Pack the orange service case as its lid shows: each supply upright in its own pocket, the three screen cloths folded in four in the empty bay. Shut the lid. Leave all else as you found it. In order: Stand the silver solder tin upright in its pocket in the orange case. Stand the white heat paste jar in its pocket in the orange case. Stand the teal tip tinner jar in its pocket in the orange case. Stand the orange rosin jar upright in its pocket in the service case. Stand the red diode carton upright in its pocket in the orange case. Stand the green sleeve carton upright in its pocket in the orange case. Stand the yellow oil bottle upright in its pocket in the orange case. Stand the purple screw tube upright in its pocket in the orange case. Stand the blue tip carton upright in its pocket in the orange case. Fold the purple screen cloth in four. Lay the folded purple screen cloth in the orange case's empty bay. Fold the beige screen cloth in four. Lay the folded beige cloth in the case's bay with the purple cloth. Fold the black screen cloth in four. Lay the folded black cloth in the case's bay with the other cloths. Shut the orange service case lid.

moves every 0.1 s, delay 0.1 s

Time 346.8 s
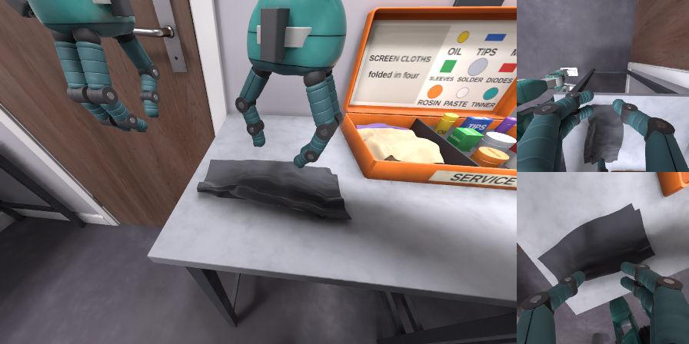C542 R509533299500600500588500453050t500466646i512533647m488533647e569436275 L459526309500600500514500599026t500522646i512479647m488479647e400432279 E508542

R495514510500483500500 L497499506
R495516509500482500500e492512504 L498500505
R496517507500483500500e492512504 L498500505
R497516506501487500500e494513504
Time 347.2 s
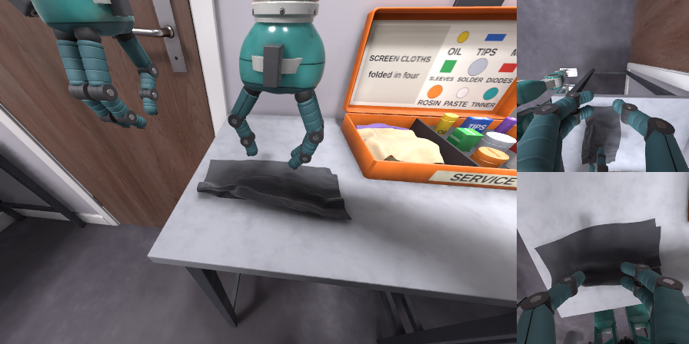C542 R507540302500600499598500478050t500466646i512533647m488533647e566442277 L458526311500600500514500599026t500522646i512479647m488479647e399432279 E508542

R498516504501492500500 L499500502
R499515503500496500500
R500516502 L500500501
R500513500
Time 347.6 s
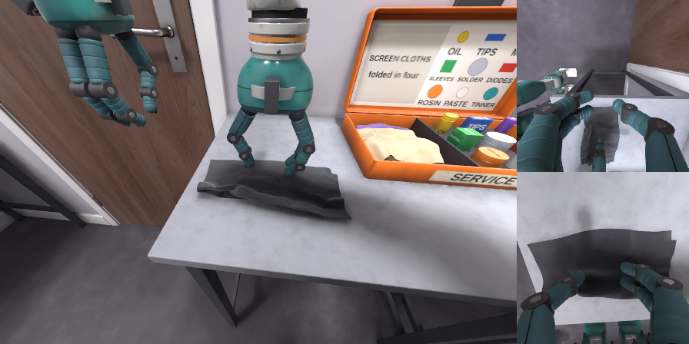C542 R507547304500600499599500486050t500466646i512533647m488533647e565448279 L457526312500600500514500599026t500522646i512479647m488479647e399432279 E508542

R500509500501500500500
R500505500
hold
hold
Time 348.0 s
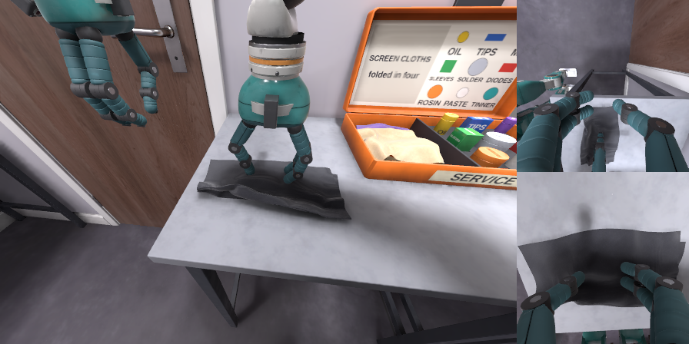C542 R507549304500600500599500486050t500466646i512533647m488533647e564449279 L457526312500600500514500599026t500522646i512479647m488479647e399432280 E508542

R500501500
R500502500
R500503500
R500504500
R500505500
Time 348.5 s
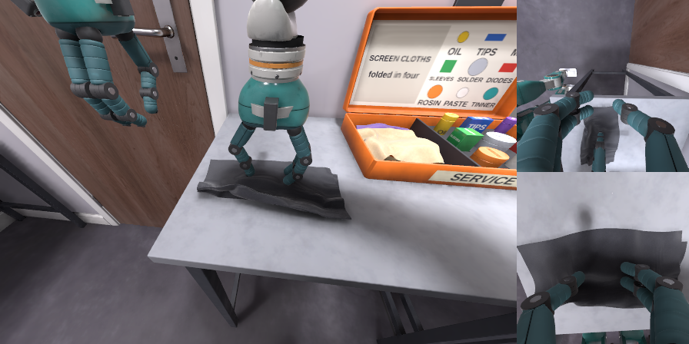C542 R507550304500600500599500486050t500466646i512533647m488533647e564450279 L457526312500600500514500599026t500522646i512479647m488479647e399432280 E508542

R500505500
R500505500
R500505499
R500504499
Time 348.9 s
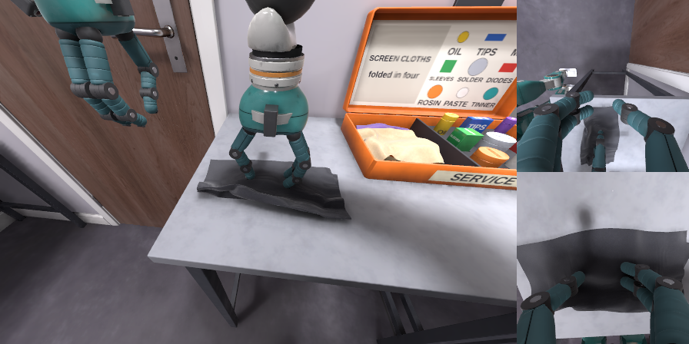C542 R507552304500600500599500486050t500466646i512533647m488533647e564452280 L457526312500600500514500599026t500522646i512479647m488479647e399432280 E508542

hold
R500502500
hold
hold
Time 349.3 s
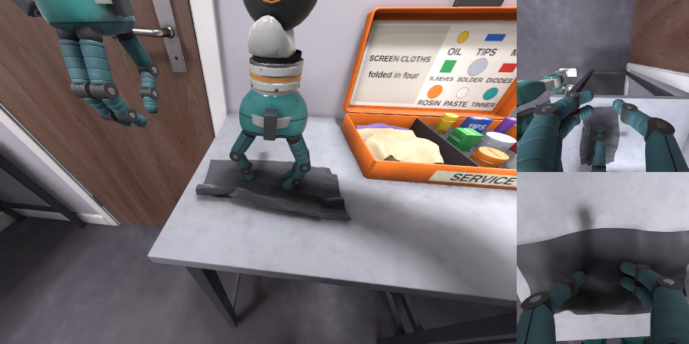C542 R507553304500600500599500486050t500466646i512533647m488533647e563452280 L457526312500600500514500599026t500522646i512479647m488479647e399432280 E508542

Rt500505500i500496500m500496500
Ri500495500m500495500
Rt500506500i500495500m500495500
Rt500506500i500495500m500495500
Rt500506500i500495500m500495500
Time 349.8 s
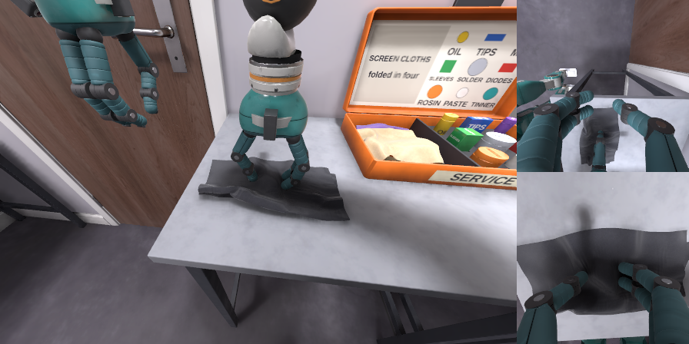C542 R507553304500600500599500486040t500472646i512529647m488529647e563452280 L457526312500600500514500599026t500522646i512479647m488479647e399432280 E508542

Rt500506500i500495500m500495500
Rt500506500i500495500m500495500
Rt500506500i500495500m500495500
Rt500506500i500495500m500495500
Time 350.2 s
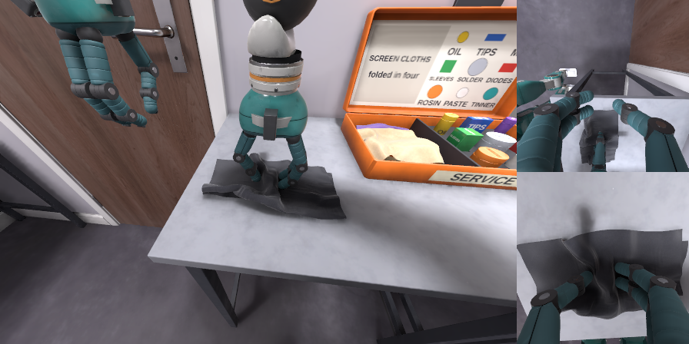C542 R507553304500600500599500486028t500479646i512523647m488523647e563452280 L457526312500600500514500599026t500522646i512479647m488479647e399432280 E508542

Rt500506500i500495500m500495500
Rt500506500i500495500m500495500
Rt500506500i500495500m500495500
Rt500506500i500495500m500495500
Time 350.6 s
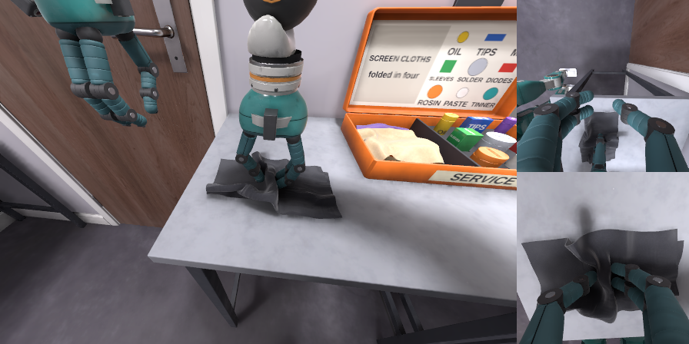C542 R507553304500600500599500486016t500485646i512518647m488518647e564452280 L457526312500600500514500599026t500522646i512479647m488479647e399432280 E508542

Rt500506500i500495500m500495500
Rt500506500i500495500m500495500
Rt500506500i500494500m500495500
Rt500506500i500494500m500495500
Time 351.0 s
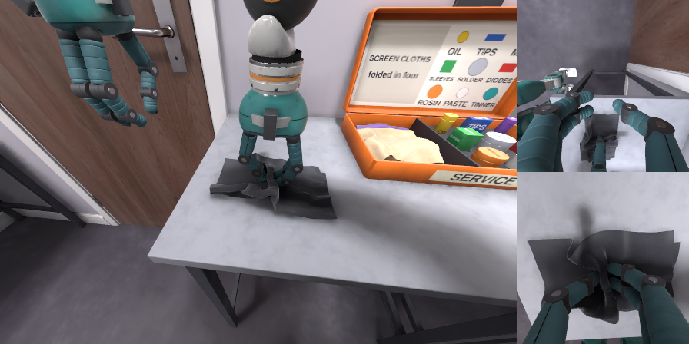C542 R507553304500600500599500486004t500492646i512513647m488513647e564452280 L457526312500600500514500599026t500522646i512479647m488479647e399432280 E508542

Rt500506500i500494500m500495500
Rt500502499i500493499m500494499
Ri500493499m500493499
Ri500492499m500492499
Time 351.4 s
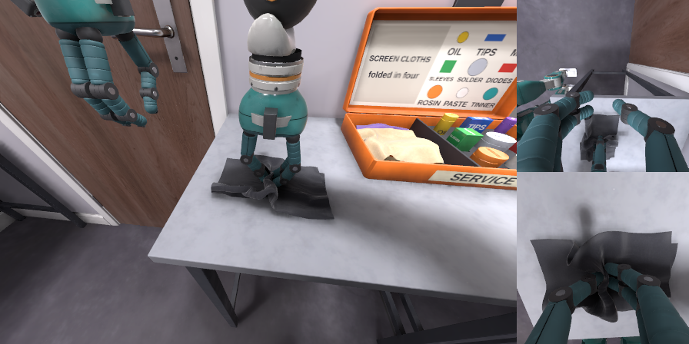C542 R507553304500600500599500486001t500492647i512509648m488511648e564452280 L457526312500600500514500599026t500522646i512479647m488479647e399432280 E508542

Ri500497499m500496499
Rt500512495i500492496m500493496
Rt500520490i500486493m500487493
Rt500526486i500481491m500482491
Rt500525486
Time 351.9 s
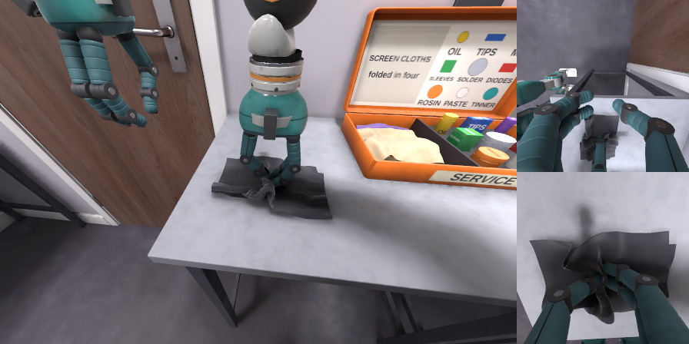C542 R507553304500600500599500486000t500492646i512508647m488510647e564452280 L457526312500600500514500599026t500522646i512479647m488479647e399432280 E508542

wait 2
R500499499
R500496499 L500500500
R500491500i500482491
R500487500
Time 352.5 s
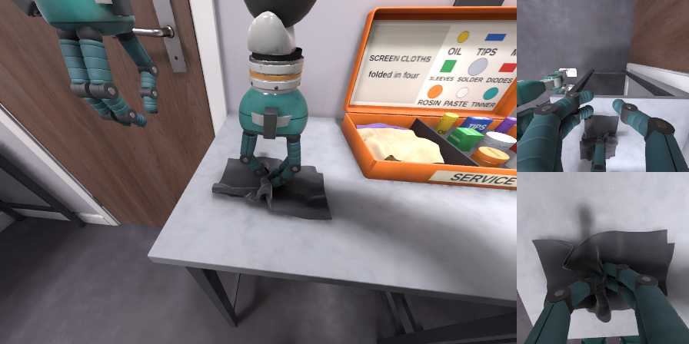C542 R507552303500600500599500486000t500493646i512508647m488510647e564451279 L457526312500600500514500599026t500522646i512479647m488479647e399432280 E508542

R500486500
R500486500
R500487500
R500487500
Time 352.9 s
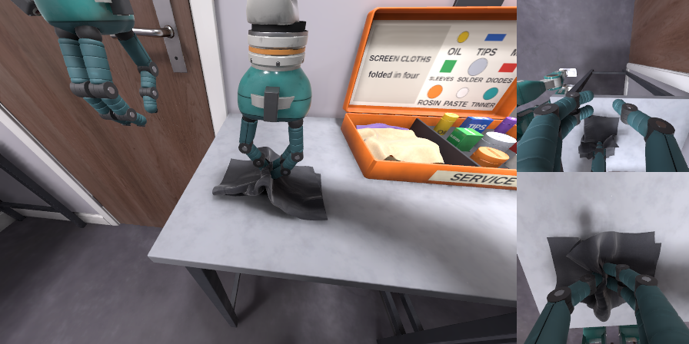C542 R507546304500600500599500486000t500493646i512508647m488510647e565447279 L457526312500600500514500599026t500522646i512479647m488479647e399432280 E508542

R500483500
R501480499
R501479499
R500478499
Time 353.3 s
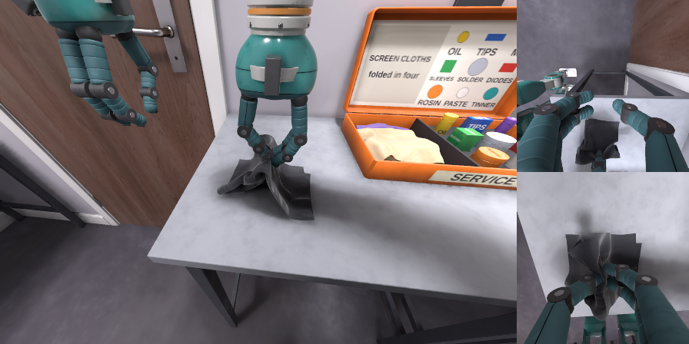C542 R507538303500600500599500486000t500493646i512508647m488510647e567442277 L457526312500600500514500599026t500522646i512479647m488479647e399432279 E508542

R500477499
R501478498
R501478498
R501478499e502485495
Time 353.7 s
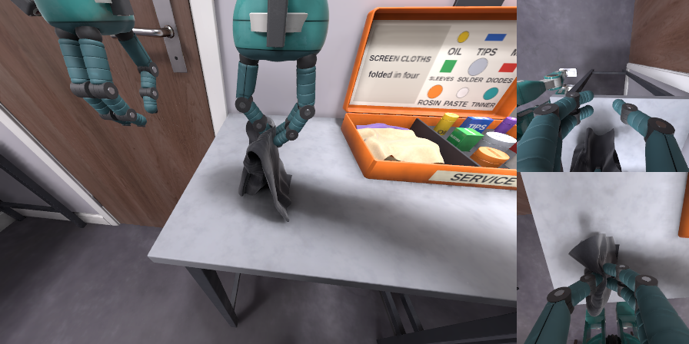C542 R507528303500600500599500486000t500493646i512508647m488510647e569436275 L457526312500600500514500599026t500522646i512479647m488479647e399432279 E508542

R500482499
R500488499
R500494500
hold
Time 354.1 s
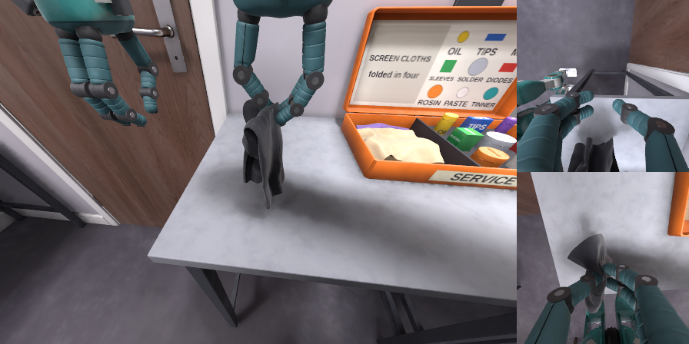C542 R507521302500600500599500486000t500493646i512508647m488510647e570432274 L457526312500600500514500599026t500522646i512479647m488479647e399432280 E508542

R500500500
R500500500
hold
hold
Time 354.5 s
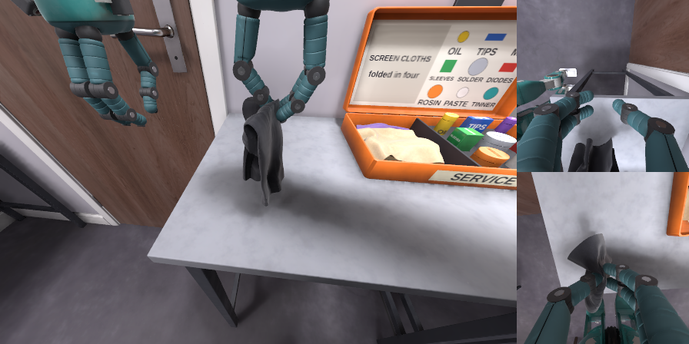C542 R507521302500600500599500486000t500493646i512508647m488510647e570432274 L457526312500600500514500599026t500522646i512479647m488479647e399432280 E508542

hold
hold
hold
hold
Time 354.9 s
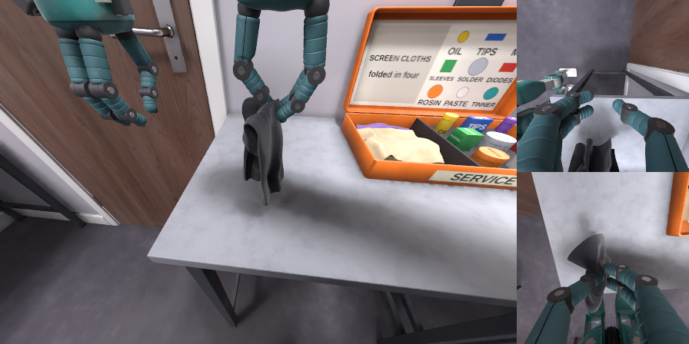C542 R507521303500600500599500486000t500493646i512508647m488510647e570432274 L457526312500600500514500599026t500522646i512479647m488479647e399432280 E508542

hold
hold
hold
hold
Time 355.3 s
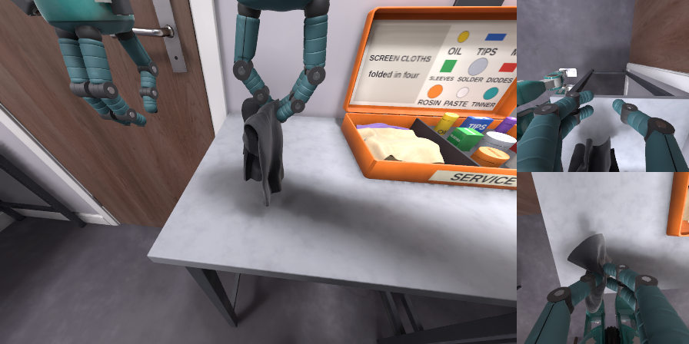C542 R507521303500600500599500486000t500493646i512508647m488510647e570432274 L457526312500600500514500599026t500522646i512479647m488479647e399432280 E508542

hold
hold
hold
R504500498500503500500
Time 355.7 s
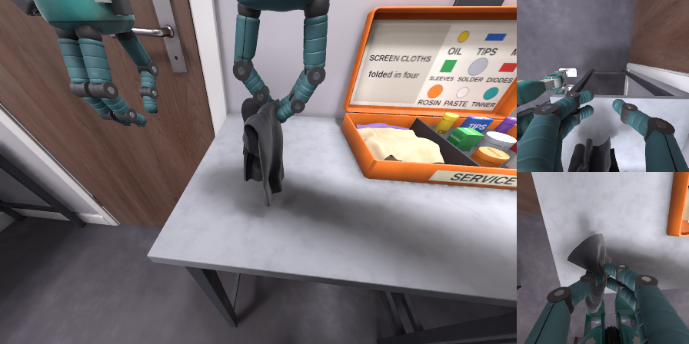C542 R507521302500600500599500486000t500493646i512508647m488510647e570432274 L457526312500600500514500599026t500522646i512479647m488479647e399432280 E508542

R509499496500507500500
R515499494500511500500
R519499493500514500500
R520499492500516500500
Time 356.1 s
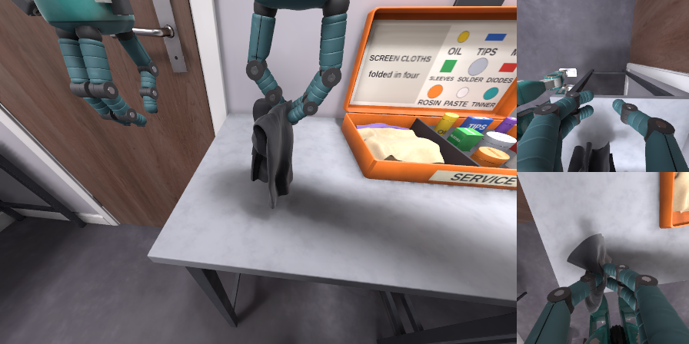C542 R513521300500600500596500471000t500494646i512507647m488508646e575430272 L457526312500600500514500599026t500522646i512479647m488479647e399432280 E508542

R520499492500516500500
R521499492499516500500
R520499492499515500500
R520499492500515500500
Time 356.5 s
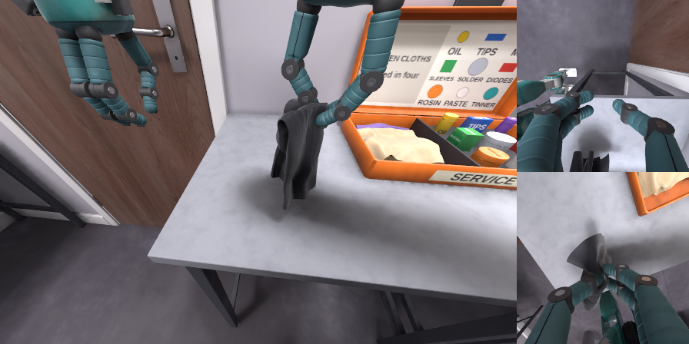C542 R522520297500600500586500449000t500494646i512507647m488508646e582427269 L457526312500600500514500599026t500522646i512479647m488479647e399432280 E508542

R520499492500516500500
R520498492500516500500e514490489
R521499492500515500500
R520499492500515500500
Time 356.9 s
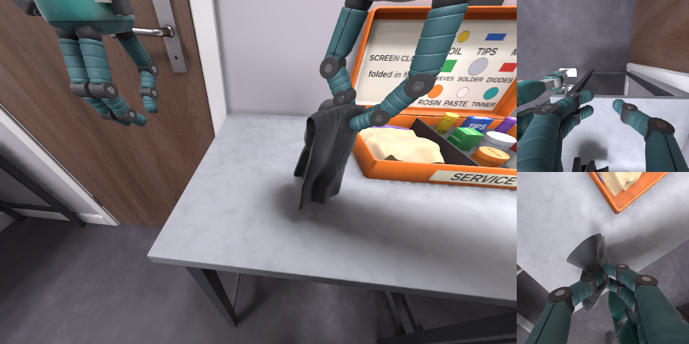C542 R531520293500600500572500430000t500494646i512507647m488508646e589423264 L457526312500600500514500599026t500522646i512479647m488479647e399432280 E508542

R520499493499516500500
R521499494499516500500
R522500495500515500500
R524500496500515500500
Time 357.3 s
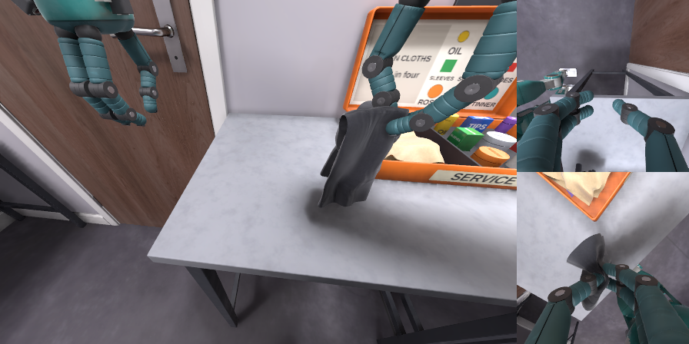C542 R540519290500600500553500415000t500494646i512507647m488508646e596422259 L457525312500600500514500599026t500522646i512479647m488479647e399432280 E508542

R524499496500516499500
R524499497500516499500t500522487
R525500498500515500500e514497486
R525500499500515500500
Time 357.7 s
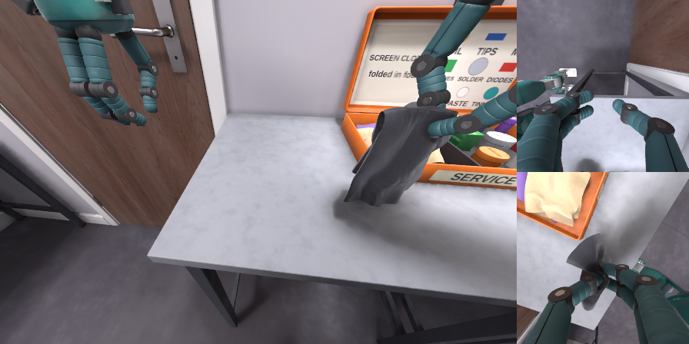C542 R550519289500600500532500405000t500494646i512507647m488507646e603421253 L457525312500600500514500599026t500522646i512479647m488479647e399432280 E508542

R525500499500516500500
R525501498500516500500
R525500498500516500500
R525499499500515500500
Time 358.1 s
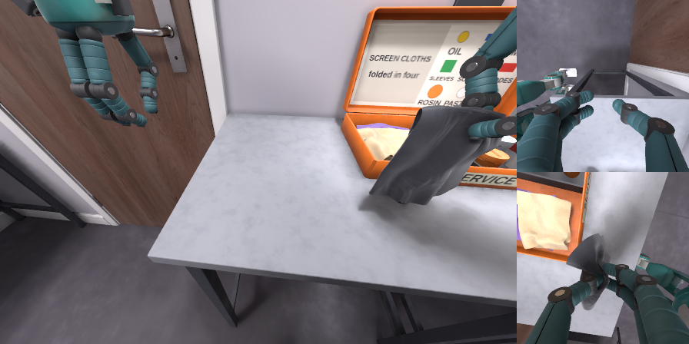C542 R561519288500600500508500400000t500494646i512507647m488507646e609421246 L457526312500600500514500599026t500522646i512479647m488479647e399432280 E508542

R524500499500515500500
R519500499500512500500
R514500499500509499500
R508500500500505499500
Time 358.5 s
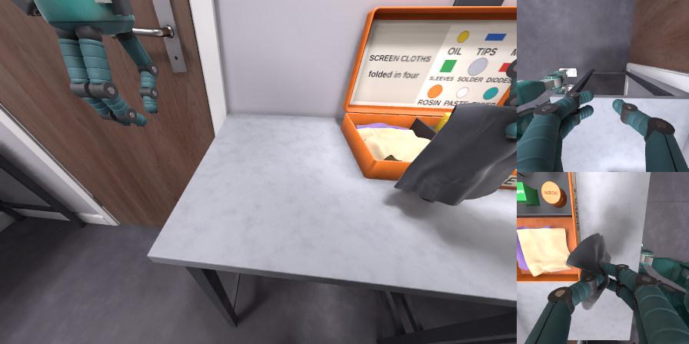C542 R570519288500600500490500401000t500494646i512507647m488507646e614422241 L457526312500600500514500599026t500522646i512479647m488479647e399432280 E508542

hold
hold
hold
E498500
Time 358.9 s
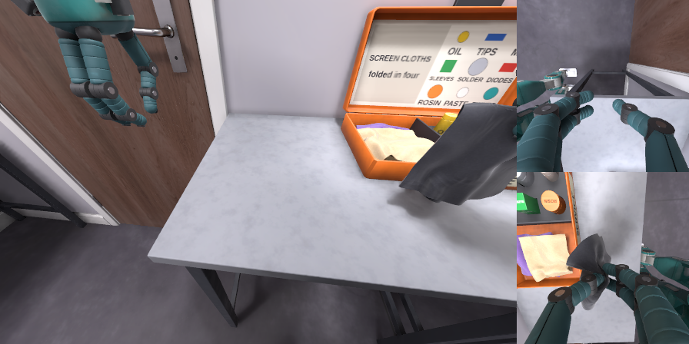C542 R570519288500600500488500401000t500494646i512507647m488507646e614422241 L457526312500600500514500599026t500522646i512479647m488479647e399432280 E508542

E482498
E453495
E419492
E394489
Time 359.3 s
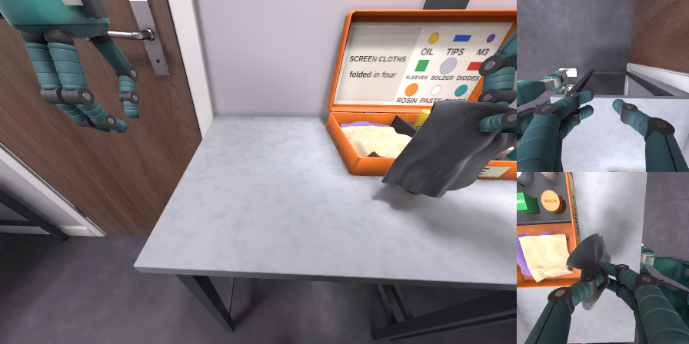C542 R566519292500600500495500400000t500494646i512507647m488507646e613423249 L452526308500600500508500600026t500522646i512479647m488479647e396432272 E499541

E383488
E392489
E419492
hold
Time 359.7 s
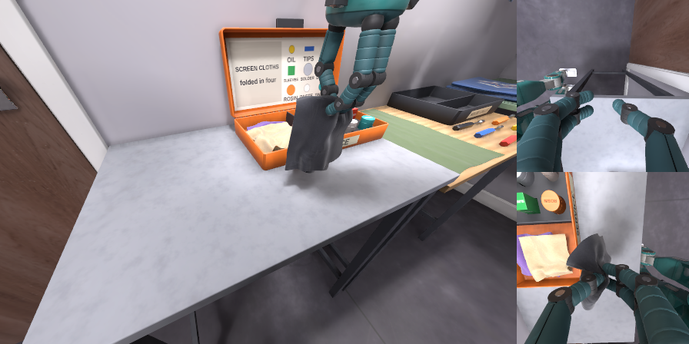C539 R527521314500600500541500409000t500494646i512507647m488507646e589424296 L418527277500600500462500593026t500522646i512479647m488479647e384434220 E472538

hold
hold
hold
hold
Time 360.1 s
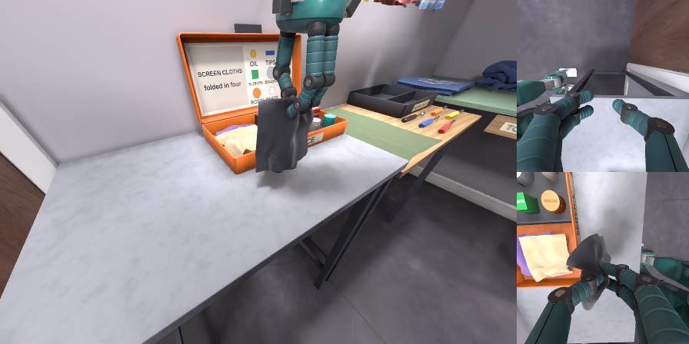C538 R518520322500600500555500417000t500494646i512507647m488507646e581423314 L416526268500600500447500585026t500522646i512479647m488479647e392433206 E468538

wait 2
R498501502
R497502506
R495504510e492501502
R493506512e490502503
